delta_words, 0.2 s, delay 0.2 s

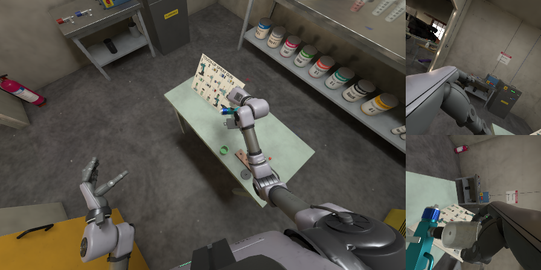R 185 626 466, 29 72 63, -87 -8 49, 36, tips 16 11 124, 23 79 126, 5 45 63, -12 43 56, -28 40 51. L -341 506 68, 25 36 90, 91 22 -34, 96, tips 15 12 123, 26 -105 124, 5 -106 125, -16 -106 122, -40 -102 103. Base. Head -18 69. Camera 958, 0 93 36, 100 0 0

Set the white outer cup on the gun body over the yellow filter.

R right 1 away 2 close 15t502522497i498478496m500500500r500499501l500500500 L right 0 B500500500 E500500
